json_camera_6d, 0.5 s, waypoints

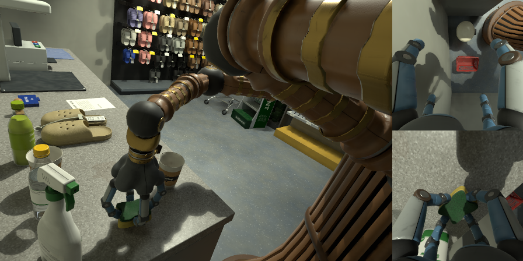R -173 219 631, -22 86 45, 47 50 -73, 50, tips 0 -35 177, 40 0 178, 0 34 177, -40 0 178. L 83 264 120, -22 87 45, 11 -44 89, 195, tips 0 110 179, 110 0 179, 0 -110 179, -110 0 179. Camera 1475, 22 -87 -45
{"right": {"position": [-0.173, 0.219, 0.631], "rotation": [0.856, -0.055, 0.514, 0.469, 0.500, -0.728], "gripper": 0.050, "thumb": [0.000, -0.035, 0.177], "index": [0.040, 0.000, 0.178], "middle": [0.000, 0.034, 0.177], "ring": [-0.040, 0.000, 0.178]}, "left": {"position": [0.083, 0.264, 0.120], "rotation": [-0.971, -0.240, -0.003, 0.106, -0.440, 0.892], "gripper": 0.195, "thumb": [0.000, 0.110, 0.179], "index": [0.110, 0.000, 0.179], "middle": [0.000, -0.110, 0.179], "ring": [-0.110, 0.000, 0.179]}}

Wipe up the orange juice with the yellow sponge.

{"right": {"position": [-0.164, 0.253, 0.626], "rotation": [0.855, -0.055, 0.516, 0.472, 0.496, -0.729], "gripper": 0.034, "thumb": [0.000, -0.032, 0.176], "index": [0.032, 0.000, 0.175], "middle": [0.000, 0.030, 0.176], "ring": [-0.032, 0.000, 0.175]}, "left": {"position": [0.082, 0.264, 0.121], "rotation": [-0.970, -0.241, -0.003, 0.106, -0.439, 0.892], "gripper": 0.195, "thumb": [0.000, 0.110, 0.179], "index": [0.110, 0.000, 0.179], "middle": [0.000, -0.110, 0.179], "ring": [-0.110, 0.000, 0.179]}}
